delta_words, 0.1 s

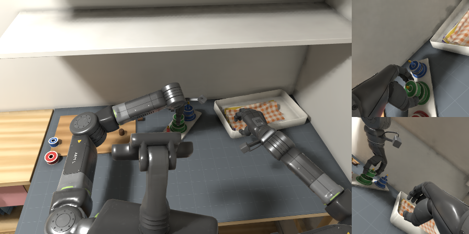R 246 748 792, -19 79 58, -24 -61 75, 30, tips 15 24 124, 21 69 125, 4 69 125, -13 70 122, -28 72 109. L 17 791 879, 0 100 0, -7 0 -100, 40, tips 15 -17 124, 24 -72 125, 6 -72 126, -10 -43 56, -22 -42 51. Base. Camera 855, 0 67 74, 100 -1 0

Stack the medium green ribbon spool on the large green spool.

R right 0 tipaway 0 close 1t500500500i500501500m500500500r500500500l500500500 L down 6 tipaway 0 close 15t501482496i499508498m500509497r500500500l500500500 B500500500
